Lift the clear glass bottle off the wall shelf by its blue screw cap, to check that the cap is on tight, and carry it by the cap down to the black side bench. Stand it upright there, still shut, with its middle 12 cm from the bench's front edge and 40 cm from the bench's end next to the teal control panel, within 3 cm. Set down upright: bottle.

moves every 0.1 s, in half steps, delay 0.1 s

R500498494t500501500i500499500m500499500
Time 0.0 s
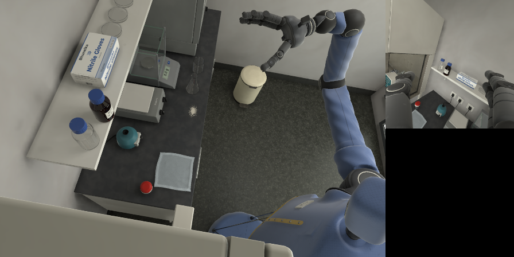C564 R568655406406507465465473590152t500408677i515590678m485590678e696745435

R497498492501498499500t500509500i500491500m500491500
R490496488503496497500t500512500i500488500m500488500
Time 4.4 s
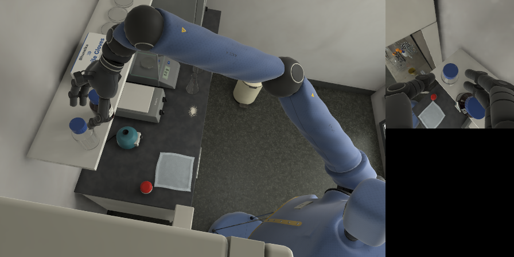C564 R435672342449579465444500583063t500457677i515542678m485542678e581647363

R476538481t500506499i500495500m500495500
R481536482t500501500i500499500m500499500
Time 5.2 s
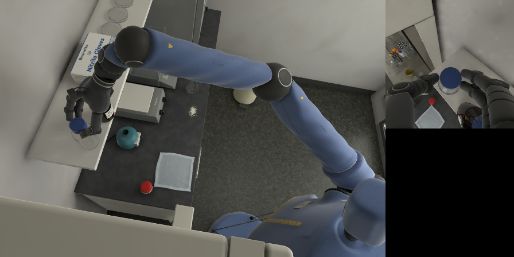C564 R429684338449579465444500583047t500465676i515534678m485534678e576654364

Rt500504500i500495500m500495500
Rt500501500i500499500m500499500
Rt500511497i500493498m500493498
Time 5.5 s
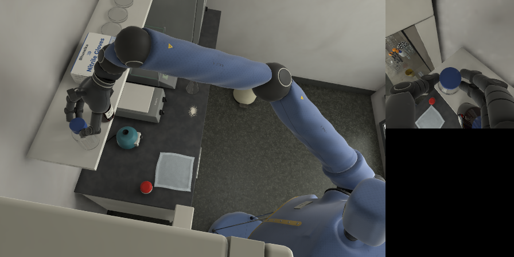C564 R429684338449579465444500583041t500468677i515531678m485531678e576655364

Rt500520494i500486496m500486496
Rt500525491i500481494m500481494
Ri500481494
R503492497t500524491i500479494m500480494
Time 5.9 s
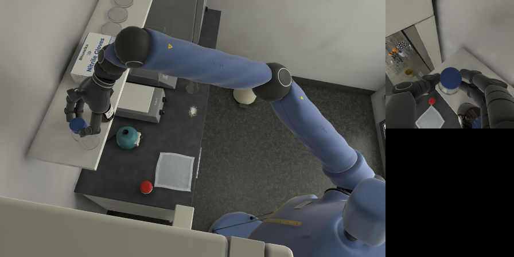C564 R429684338449579466444500583037t500470676i515531678m485530678e576655364

R504486498
R506478497
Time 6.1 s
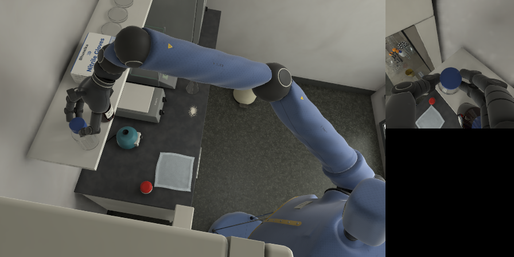C564 R429683338449579465444500583037t500470676i515531678m485530678e576654364

R508472497
R513468495
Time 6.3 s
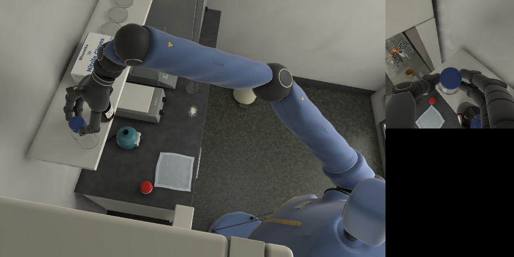C564 R429682338449579466444500583037t500470676i515531678m485530678e576653362

R514472497
R513480498m500484495
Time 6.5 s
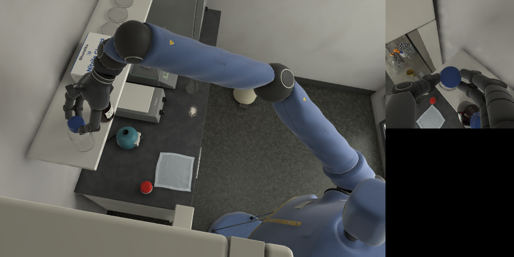C564 R430678338449579465444500583036t500471676i515531678m485527677e576652361

R510488498
Ri500477493m500489497
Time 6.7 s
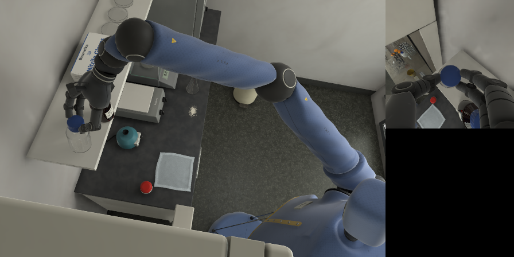C564 R431677338449579466444500583034t500471676i515531678m485524676e577650361

hold
hold
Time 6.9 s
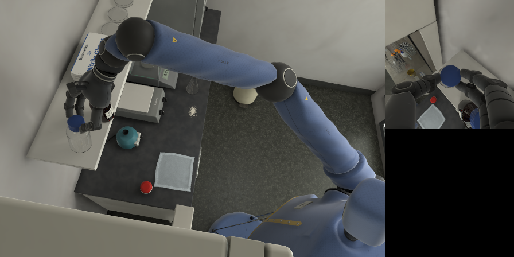C564 R431676338449579466444500583034t500471676i515531678m485524676e577650361

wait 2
R506496497
R507496495
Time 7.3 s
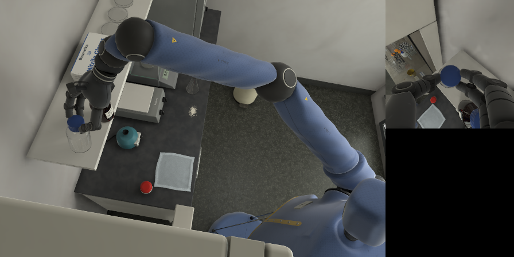C564 R431676338449579466444500583034t500471676i515531678m485524676e577650361

R507496495
hold
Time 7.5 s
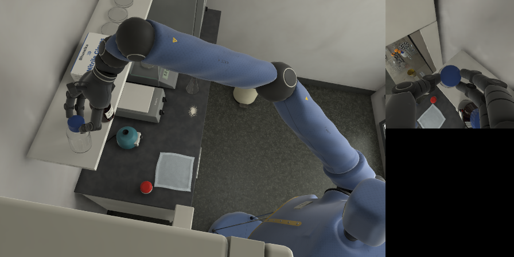C564 R431676337449579466444500583034t500471676i515531678m485524676e578650361

hold
R510492495
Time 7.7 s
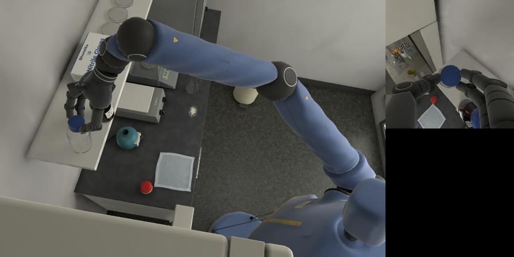C564 R432676337449579466444500583034t500471676i515531678m485524676e578650361

R518486495
R534480496500498500500
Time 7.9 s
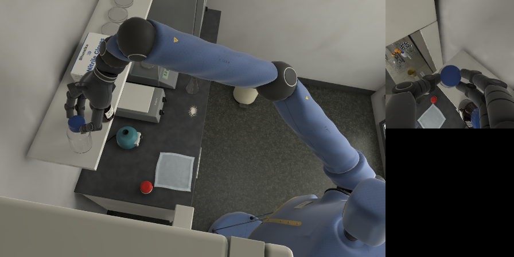C564 R432676337449579466444500583034t500471676i515531678m485524676e578650362

R550476499500496500500i500476492m500490498e533490535
R568474503499492501500e545492555
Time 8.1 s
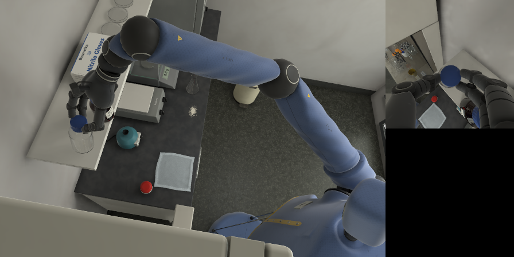C564 R435674337449579466444500583034t500471676i515531678m485524676e580649364

R584478509499488501500e553498567
R594492518500484500500e568496573
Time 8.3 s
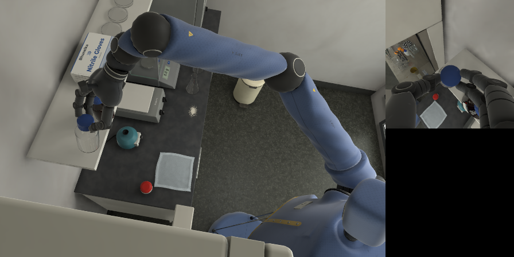C564 R439673337450579465443500582034t500471676i515531678m485524677e586648371

R600504527500480497500e577494573
R599520534500478497500e570506572
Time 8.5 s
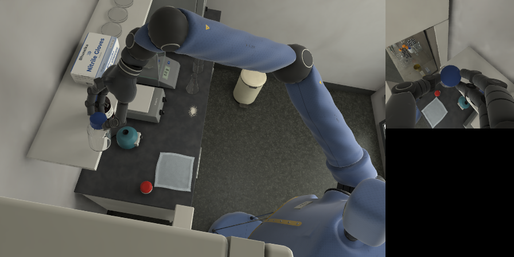C564 R451671339451579462438499578034t500471676i515531678m485524677e594647379

R594532540501478496500e571506565
R585546543503480494500e572502555
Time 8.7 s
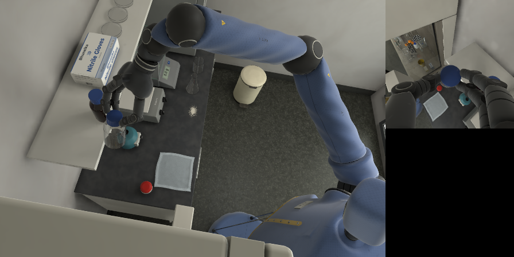C564 R462673343455579459432499573034t500471676i515531678m485524677e602648388

R578552545504484496500e563510552
R571562546504490496500e552524553
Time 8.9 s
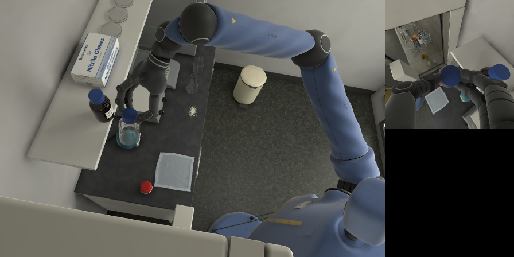C564 R470677346458580457428499569034t500471676i515531678m485524677e611648394

R564568548505494494500
R560572547505498494500
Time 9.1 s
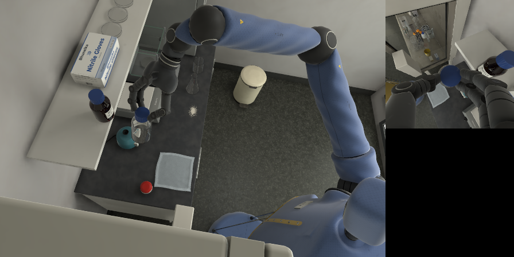C564 R480685353461581457424499565034t500471676i515531678m485524677e618650401

R554574544505502494500
R550576546507504495500e544536543
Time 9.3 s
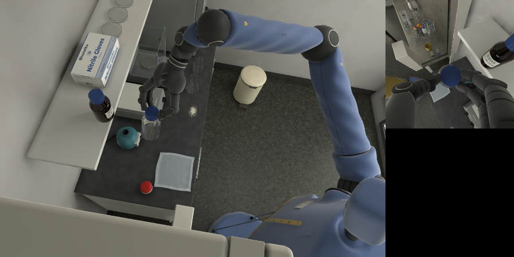C564 R485691357463583458424499564034t500471676i515531678m485524677e624654406

R547578543507506495500e547536540
R544582543505506494500e541542538
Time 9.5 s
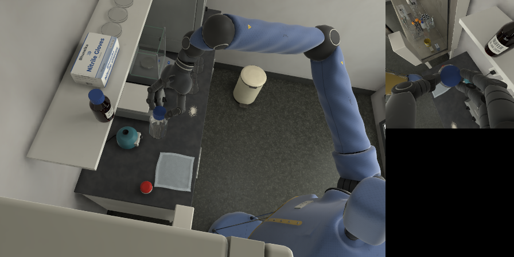C564 R492702364464585461425498566034t500471676i515531678m485524677e629659411

R540586542504508496500e539548538
R536586541503508497500e539550538
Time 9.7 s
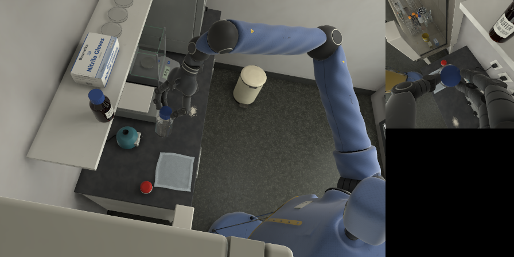C564 R496709368464586463426498567034t500471676i515531678m485524677e634663416

R536588541503510497500e537552537
R532590540503510497500e538556535
